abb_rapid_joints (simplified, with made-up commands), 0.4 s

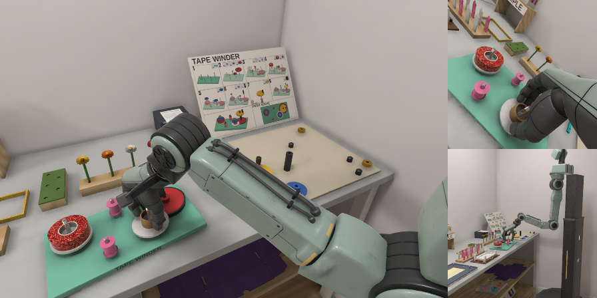R joints -48 -2 114 -9 -76 14, 410 347 56, 0 0 -100, 84 55 0, 45, tips 20 24 149, 31 88 150, 8 88 150, -13 48 80. Torso joints 737. Base. Camera -12 271 483, 82 -18 -54, -21 -98 0
MoveAbsJ [-47.9,-1.9,113.7,-8.9,-75.9,13.9], v10, fine, tool0;
g_MoveTo 44.7;
Set_thumb [19.8,24.1,148.8];
Set_index [31.1,87.8,150.0];
Set_middle [8.3,88.1,150.3];
Set_ring [-13.3,48.3,79.7];
Set_torso [737.2];
Set_base [0.0,0.0,0.0];

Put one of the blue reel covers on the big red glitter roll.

MoveAbsJ [-47.9,-0.7,117.2,-8.8,-80.5,13.1], v80, fine, tool0;
Set_thumb [20.0,23.8,148.8];
Set_index [31.1,87.0,150.0];
Set_middle [8.3,88.2,150.2];
Set_ring [-13.3,48.3,80.0];
Set_base [-0.1,0.0,0.0];
